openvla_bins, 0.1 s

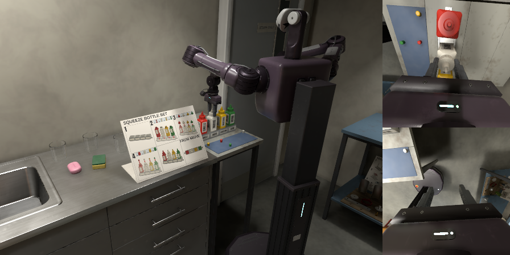R 543 -157 1767, -1 92 39, 79 -23 57, 64. L 130 -87 1727, -1 92 39, -58 -32 75, 38. Base. Camera 751, 1 -92 -39

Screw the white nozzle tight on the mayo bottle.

128 128 128 128 128 128 149 129 129 128 127 167 145 64 128 128 128
